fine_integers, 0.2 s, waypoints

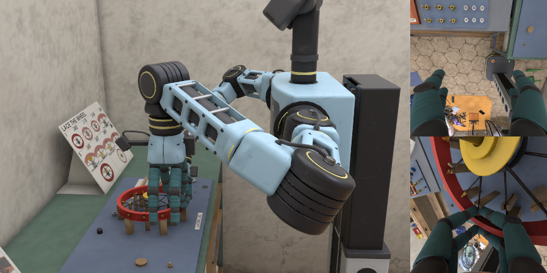R 394 -136 87, 4 61 -79, -23 -77 -60, 0, tips 18 -8 129, 19 7 130, -19 5 129, -19 -6 129. L 332 340 334, 0 0 -100, 0 -100 0, 112, tips 19 66 131, 19 -66 131, -19 -66 131, -19 66 131. Base. Camera 202 1058 683, 8 -95 -30, -100 -8 -2
39397,-13590,8657,-24709,3028,489,0,1841,-760,12915,1857,723,12981,-1857,476,12880,-1857,-566,12873,33159,33962,33354,-31395,5,37,11170,1855,6610,13104,1857,-6607,13105,-1857,-6608,13104,-1857,6612,13102,0,0,0

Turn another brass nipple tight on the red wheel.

39466,-13603,8777,-25219,3474,756,19,1832,502,12282,1857,-1402,11772,-1857,-1387,11706,-1857,1308,11820,33122,33959,33392,-31403,2,17,11170,1855,6611,13104,1857,-6607,13105,-1857,-6608,13104,-1857,6614,13101,26,43,9
